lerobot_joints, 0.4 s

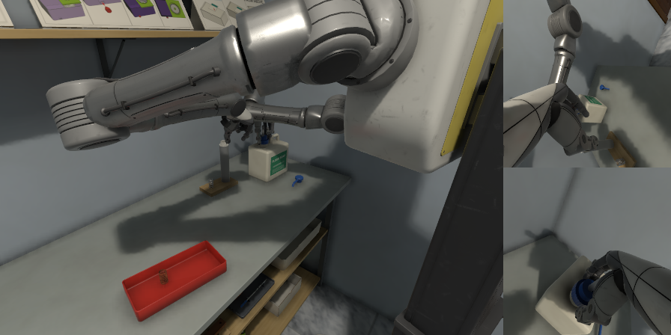R joints 49 4 -30 51 -7 -96 98, 760 -170 196, 0 2 -100, 39 -92 -2, 53, tips 13 16 134, 26 85 136, 7 85 135, -11 43 71. L joints 48 58 -67 129 46 -44 -16, 562 93 312, 48 -3 -87, 6 100 0, 25, tips 14 -22 134, 16 -80 136, 7 -47 80, -11 -44 71. Torso joints 915. Base. Camera -183 546 629, 74 -51 -44, -57 -82 0
{"right_j1.pos": 49.2, "right_j2.pos": 4.1, "right_j3.pos": -29.5, "right_j4.pos": 51.5, "right_j5.pos": -6.6, "right_j6.pos": -96.3, "right_j7.pos": 98.3, "right_grip.pos": 52, "right_thumb_x.pos": 12.9, "right_thumb_y.pos": 15.6, "right_thumb_z.pos": 133.8, "right_index_x.pos": 26.0, "right_index_y.pos": 85.2, "right_index_z.pos": 135.6, "right_middle_x.pos": 6.9, "right_middle_y.pos": 85.5, "right_middle_z.pos": 135.5, "right_ring_x.pos": -10.6, "right_ring_y.pos": 43.5, "right_ring_z.pos": 71.2, "left_j1.pos": 48.4, "left_j2.pos": 57.6, "left_j3.pos": -66.8, "left_j4.pos": 129.0, "left_j5.pos": 46.4, "left_j6.pos": -44.3, "left_j7.pos": -16.1, "left_grip.pos": 24, "left_thumb_x.pos": 13.9, "left_thumb_y.pos": -22.2, "left_thumb_z.pos": 133.9, "left_index_x.pos": 16.3, "left_index_y.pos": -79.7, "left_index_z.pos": 135.7, "left_middle_x.pos": 6.9, "left_middle_y.pos": -47.0, "left_middle_z.pos": 80.0, "left_ring_x.pos": -10.9, "left_ring_y.pos": -43.6, "left_ring_z.pos": 70.9, "t1.pos": 915.3, "forward.pos": 0.0, "left.pos": 0.0, "turn_left.pos": 0.0}

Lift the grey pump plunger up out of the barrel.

{"right_j1.pos": 53.9, "right_j2.pos": 1.1, "right_j3.pos": -27.6, "right_j4.pos": 41.6, "right_j5.pos": -6.8, "right_j6.pos": -99.0, "right_j7.pos": 107.3, "right_grip.pos": 41, "right_thumb_x.pos": 14.4, "right_thumb_y.pos": 22.1, "right_thumb_z.pos": 134.8, "right_index_x.pos": 25.2, "right_index_y.pos": 82.1, "right_index_z.pos": 135.6, "right_middle_x.pos": 7.0, "right_middle_y.pos": 82.6, "right_middle_z.pos": 134.7, "right_ring_x.pos": -10.5, "right_ring_y.pos": 43.5, "right_ring_z.pos": 71.3, "left_j1.pos": 48.4, "left_j2.pos": 57.7, "left_j3.pos": -66.7, "left_j4.pos": 129.2, "left_j5.pos": 46.3, "left_j6.pos": -44.3, "left_j7.pos": -16.0, "left_grip.pos": 24, "left_thumb_x.pos": 13.6, "left_thumb_y.pos": -22.1, "left_thumb_z.pos": 133.9, "left_index_x.pos": 16.2, "left_index_y.pos": -79.5, "left_index_z.pos": 135.7, "left_middle_x.pos": 6.9, "left_middle_y.pos": -47.0, "left_middle_z.pos": 79.9, "left_ring_x.pos": -10.9, "left_ring_y.pos": -43.8, "left_ring_z.pos": 70.3, "t1.pos": 915.3, "forward.pos": 0.0, "left.pos": 0.0, "turn_left.pos": 0.0}
